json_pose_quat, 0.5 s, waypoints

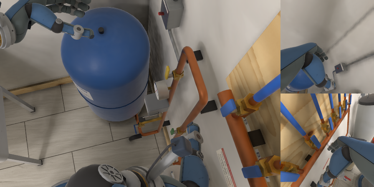R 539 -351 1469, 70 -9 -71, -40 -87 -29, 154, tips 26 -17 196, 37 167 199, 7 168 200, -22 168 194. L 751 153 1364, 49 -75 -44, -72 -63 27, 113, tips 27 -5 198, 37 -143 200, 7 -145 199, -22 -145 194. Camera 428 -232 2066, 27 16 -95, 51 -86 0
{"right": {"position": [0.539, -0.351, 1.469], "rotation": [0.058, -0.890, 0.252, -0.377], "gripper": 0.154, "thumb": [0.026, -0.017, 0.196], "index": [0.037, 0.167, 0.199], "middle": [0.007, 0.168, 0.200], "ring": [-0.022, 0.168, 0.194]}, "left": {"position": [0.751, 0.153, 1.364], "rotation": [0.320, 0.798, -0.284, 0.423], "gripper": 0.113, "thumb": [0.027, -0.005, 0.198], "index": [0.037, -0.143, 0.200], "middle": [0.007, -0.145, 0.199], "ring": [-0.022, -0.145, 0.194]}}

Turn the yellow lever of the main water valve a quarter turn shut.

{"right": {"position": [0.539, -0.353, 1.469], "rotation": [0.059, -0.890, 0.251, -0.377]}, "left": {"position": [0.734, 0.064, 1.345], "rotation": [0.236, 0.825, -0.352, 0.373], "gripper": 0.071, "thumb": [0.027, -0.026, 0.198], "index": [0.037, -0.120, 0.200], "middle": [0.007, -0.121, 0.200], "ring": [-0.022, -0.122, 0.194]}}
